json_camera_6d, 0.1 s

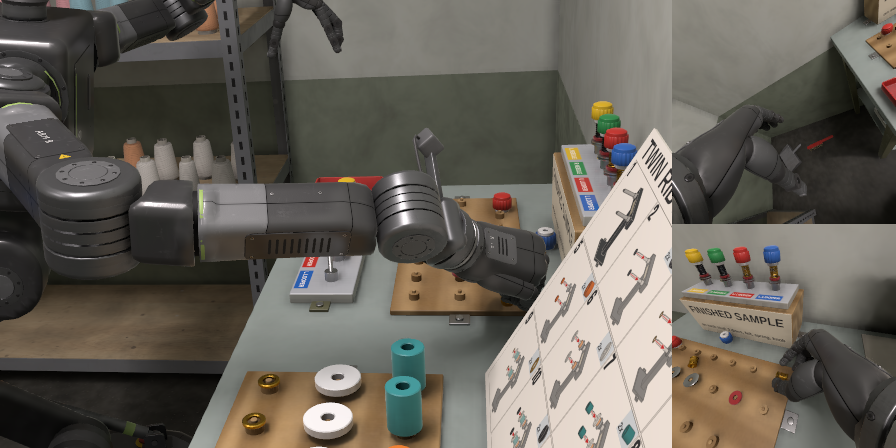R 200 66 1017, 13 45 88, 99 -2 -14, 11, tips 15 28 125, 16 66 126, 6 43 74, -10 40 66, -21 39 60. L -56 -315 1562, 7 92 39, -99 11 -8, 96, tips 15 12 123, 21 -106 124, 4 -106 125, -13 -107 122, -28 -104 102. Base. Camera 508, -7 -92 -39
{"right": {"position": [0.200, 0.066, 1.017], "rotation": [0.043, -0.893, 0.449, 0.991, -0.021, -0.135], "gripper": 0.011, "thumb": [0.015, 0.028, 0.125], "index": [0.016, 0.066, 0.126], "middle": [0.006, 0.043, 0.074], "ring": [-0.010, 0.040, 0.066], "little": [-0.021, 0.039, 0.060]}, "left": {"position": [-0.056, -0.315, 1.562], "rotation": [0.118, 0.377, -0.919, -0.991, 0.109, -0.083], "gripper": 0.096, "thumb": [0.015, 0.012, 0.123], "index": [0.021, -0.106, 0.124], "middle": [0.004, -0.106, 0.125], "ring": [-0.013, -0.107, 0.122], "little": [-0.028, -0.104, 0.102]}, "base": [0.000, 0.000, 0.000]}

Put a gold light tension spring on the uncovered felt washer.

{"right": {"position": [0.200, 0.069, 1.018], "rotation": [0.043, -0.893, 0.449, 0.991, -0.021, -0.135], "gripper": 0.011, "thumb": [0.015, 0.028, 0.125], "index": [0.015, 0.066, 0.126], "middle": [0.006, 0.043, 0.074], "ring": [-0.010, 0.040, 0.066], "little": [-0.021, 0.039, 0.060]}, "left": {"position": [-0.056, -0.315, 1.562], "rotation": [0.118, 0.376, -0.919, -0.991, 0.109, -0.083], "gripper": 0.096, "thumb": [0.015, 0.012, 0.123], "index": [0.021, -0.106, 0.124], "middle": [0.004, -0.106, 0.125], "ring": [-0.013, -0.107, 0.122], "little": [-0.028, -0.104, 0.102]}, "base": [0.000, 0.000, 0.000]}
